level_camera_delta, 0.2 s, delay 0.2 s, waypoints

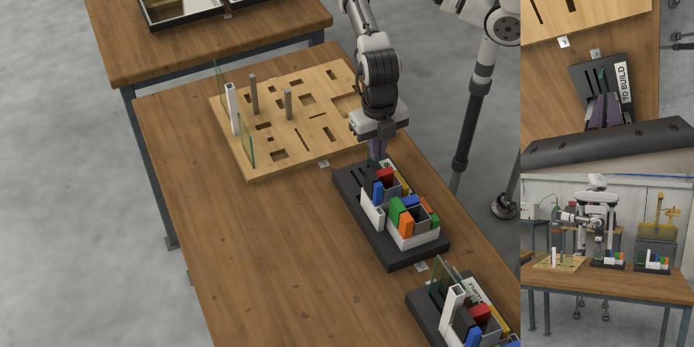R 168 977 916, 3 100 -3, 94 -2 34, 5. Base. Camera 1071, -6 74 67, 100 8 0

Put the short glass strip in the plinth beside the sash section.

R502506498503500503495 B500500500
